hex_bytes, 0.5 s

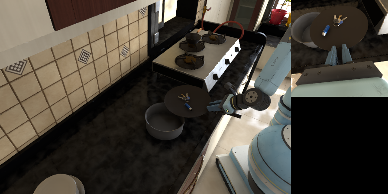R 330 691 731, -58 65 49, 59 -9 81, 20. Camera 825, 0 65 76, 100 0 0

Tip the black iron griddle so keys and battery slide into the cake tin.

9527B57446CF718690FFE
